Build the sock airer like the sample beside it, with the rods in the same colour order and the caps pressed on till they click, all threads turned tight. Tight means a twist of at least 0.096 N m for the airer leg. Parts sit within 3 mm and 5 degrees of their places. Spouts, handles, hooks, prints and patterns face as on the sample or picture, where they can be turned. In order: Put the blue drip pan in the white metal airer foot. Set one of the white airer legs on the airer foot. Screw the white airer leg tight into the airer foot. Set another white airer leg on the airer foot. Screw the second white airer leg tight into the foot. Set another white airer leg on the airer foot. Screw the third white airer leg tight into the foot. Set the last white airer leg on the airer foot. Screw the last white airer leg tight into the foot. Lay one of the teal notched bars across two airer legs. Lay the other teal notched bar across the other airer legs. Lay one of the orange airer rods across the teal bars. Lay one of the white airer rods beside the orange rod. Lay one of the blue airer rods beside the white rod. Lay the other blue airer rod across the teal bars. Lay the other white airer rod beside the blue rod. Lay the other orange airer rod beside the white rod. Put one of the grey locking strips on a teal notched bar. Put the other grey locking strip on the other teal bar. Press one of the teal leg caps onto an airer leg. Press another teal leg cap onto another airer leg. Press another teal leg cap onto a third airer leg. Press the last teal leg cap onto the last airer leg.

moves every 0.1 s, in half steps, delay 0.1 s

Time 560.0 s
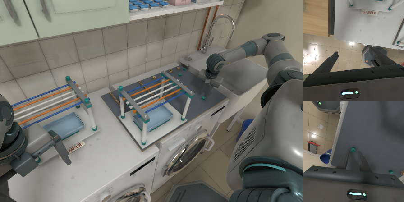C545 R597673444513598516421500562035e668589458 L435621290500600500558500581128e465567211

R502528499
R502538499
R502540499e484502506
R502532499e486500505
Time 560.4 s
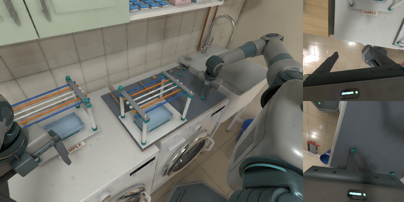C545 R597677444513598516421500562032e667591459 L435621290500600500558500581128e465567211

R502518500e491502502
Re493504502
R502502499
hold
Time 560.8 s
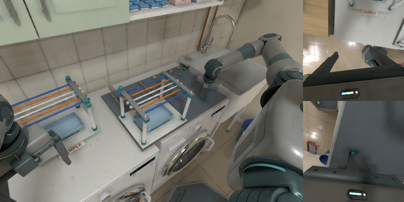C545 R597680444513598516421500562032e666591459 L435621290500600500558500581128e465567211

hold
hold
R500498498500500500468
hold
hold
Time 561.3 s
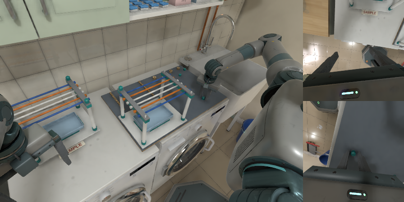C545 R597680444513598516421500562019e666591459 L435621290500600500558500581128e465567211

hold
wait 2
R502488500
R500476500
R488452497500496500500
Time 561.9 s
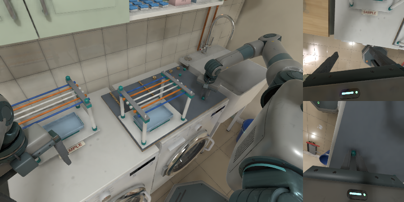C545 R597680444513598516421500562019e666590459 L435621290500600500558500581128e465567211

R474430496500492500500
R448410493498482501500
R426402492496476501500
R408398490496470501500e418462525 Le499498504
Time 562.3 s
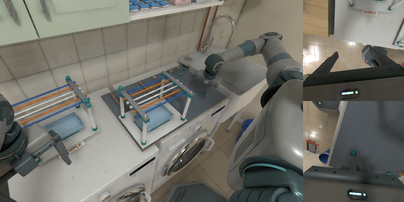C545 R592669443511598516418500557019e662587461 L435621290500600500558500581128e465567211

R400398488498468501500e407454526
R396398487498466501500
R396400487498466501500
R394400486498466501500
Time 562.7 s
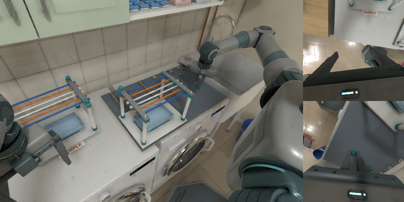C545 R576653442508598516409500542019e647580464 L435621290500600500558500581128e465567211

R394404488500464502500
R392404488500464502500
R392406488500464502500
R392406488502464500500
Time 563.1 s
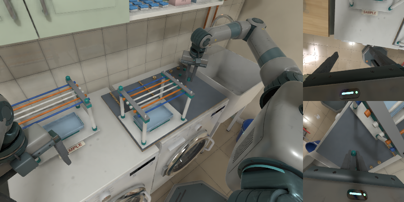C545 R559638440504599517403500524019e631572465 L435621290500600500558500581128e465567211

R390410487502464500500
R384420486504464501500e390448485
R382436487504464501500
R391462490504468501500
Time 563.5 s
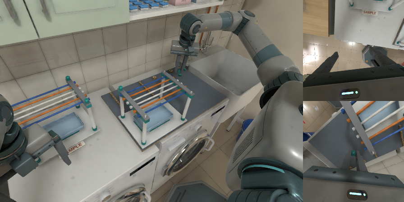C545 R541625438501598518400500504019e614564463 L435621290500600500558500581128e465566211

R411488492504472501500
R442508494
R468518496501490502500
hold
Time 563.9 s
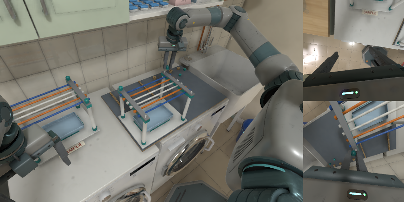C545 R527622437499598519400501490019e604563461 L435621290500600500558500581128e465566211

hold
R502502500
hold
R502500500
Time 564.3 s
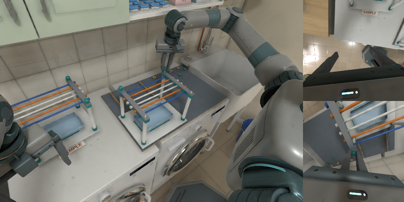C545 R526624437498598520401500489019e604564461 L435621290500600500558500581128e465566211

hold
hold
hold
R504498501
R506498501
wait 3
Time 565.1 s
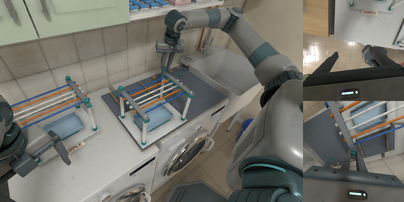C545 R526624437498598519401500489019e604564462 L435621290500600500558500581128e465566211

hold
R502506499
R502512499
R502516499
R502516500502500500500
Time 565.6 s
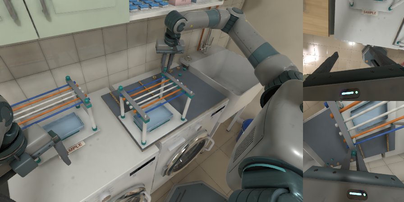C545 R526626437498598519401500489019e604565462 L435621290500600500558500581128e465566211

hold
hold
R502502499
hold
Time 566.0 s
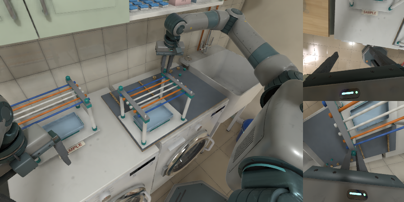C545 R526627437498598520401500489019e604566462 L435621290500600500558500581128e465566211

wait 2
R504504501
R504510501
R504516501
R503524503
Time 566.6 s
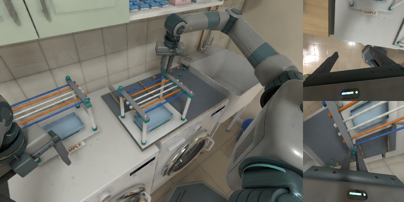C545 R526627437497598521401500489019e604566462 L435621289500600500558500581128e465566211

R503530503
R503534503
hold
hold
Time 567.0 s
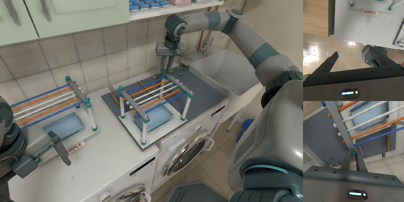C545 R526628437497598522401499489019e604566462 L435621289500600500558500581128e465566211

hold
R503524503
R504514501
R504504501
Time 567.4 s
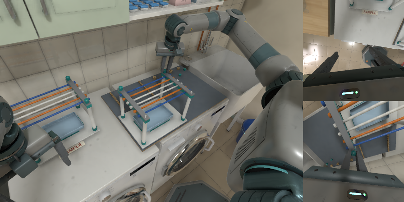C545 R526628437497598521401499489019e603566462 L435621289500600500558500581128e465566211

R504494499
R504492499
hold
hold
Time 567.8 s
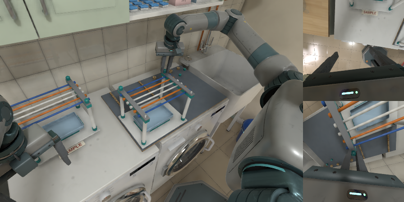C545 R526628437498598520401500489019e604566462 L435621290500600500558500581128e465566211

hold
hold
R504498499
hold
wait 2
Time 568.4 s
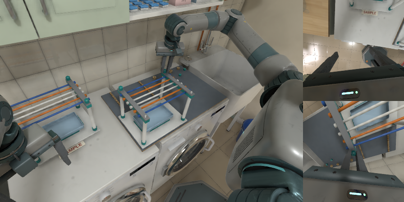C545 R526628437497598521401499489019e604566462 L435621290500600500558500581128e465566211

R502498500500500500500
hold
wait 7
R502498500500500500513
hold
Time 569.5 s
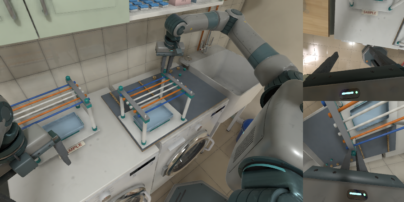C545 R526628437497598521401499489030e604566462 L435621290500600500558500581128e465566211

hold
R504500499
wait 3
R502484499
R504470499498500500500
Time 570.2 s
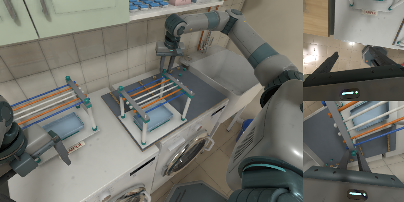C545 R526628437497598521401500489032e604566462 L435621290500600500558500581128e465566211

R506456501498502500500
R513454507500506502500
R529466526501514506500
R547484543501524511500
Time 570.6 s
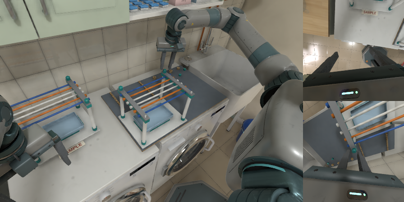C545 R528621438497598520400499492032e606564462 L435621290500600500558500581128e465566211

R567512562501534515500
R580538577498542516500
R584562587496544516500e619550517
R581578588495544513500e611554511
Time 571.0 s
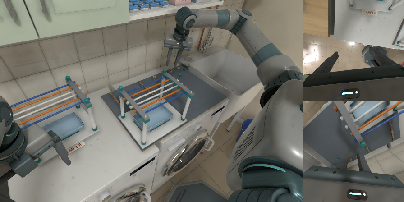C545 R538625449493598521401491512032e622569465 L435621290500600500558500581128e465566211

R573584590493542511500e598554506
R566586592490542506500e584550502
R560584599488542505500e575542498
R558580605487542503503e561540496
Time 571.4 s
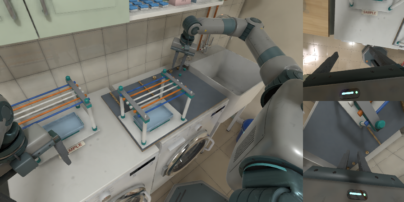C545 R549639464493598517407488535032e637577466 L435621290500600500558500581128e465566211

R556578609487542503500e550538496
R553574610485542501500e536532497
R551574609485542501500
R551576611486542499500
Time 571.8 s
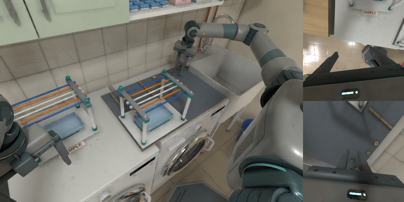C545 R557651481496599510418491556035e645582465 L435621290500600500558500581128e465566211

R549576611488542499500
R547576609488542497500
R542574595490538498500
R536570579490532498500
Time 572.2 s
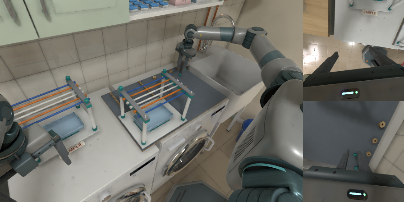C545 R564664498499600503433497574035e644587465 L435621290500600500558500581128e465566211

R524560553494522499500
R515546531
R507528512
R503512503
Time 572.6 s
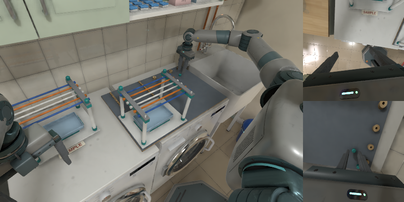C545 R568672505500600499440500580035e642590465 L435621290500600500558500581128e465566211

hold
hold
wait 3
R499498498
hold
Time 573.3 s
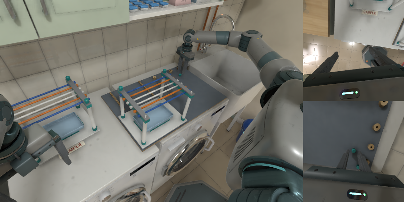C545 R567673505500600500440500580035e642590465 L435621290500600500558500581128e465566211

R499496496
hold
hold
R500498498
hold
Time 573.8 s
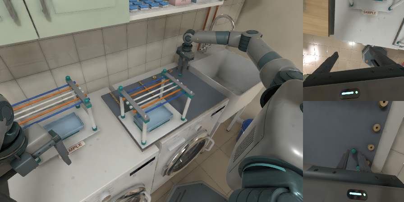C545 R567673505500600500440500580035e642590465 L435621290500600500558500581128e465566211

hold
R500506498
R502514499500500500497
R502528499
R502538500
R500538500
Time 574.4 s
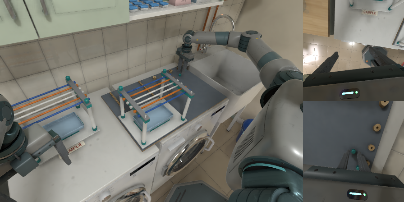C545 R567676505500600500440500580032e641592465 L435621290500600500558500581128e465566211

R500530500
R502518499
R502508499
hold
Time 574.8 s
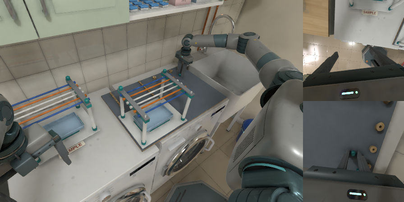C545 R567681505500600500440500580032e640593465 L435621290500600500558500581128e465566211

hold
R500498498500500500468
hold
hold
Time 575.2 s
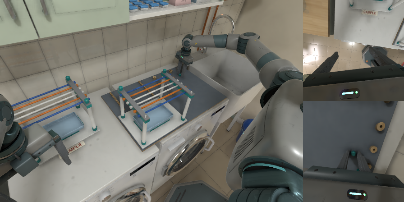C545 R567681505500600500440500580019e640593465 L435621290500600500558500581128e465566211

hold
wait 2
R502486499
R501472496
R498448483502498500500e508476500
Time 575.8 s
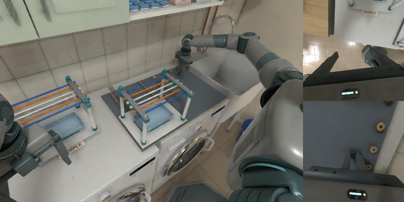C545 R567680505500600500440500580018e640593465 L435621290500600500558500581128e465566211

R492426465502494500500
R485412436502490500500
R479408410502486500500
R473410392502484500500
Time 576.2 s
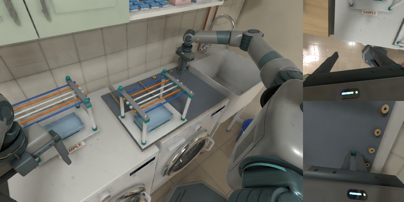C545 R565668497499600502437498577018e644588465 L435621290500600500558500581128e465566211

R473414384504482501500
R470416379503482503500
R471418377501482502500e492468500
R469420375502482500500e483466502
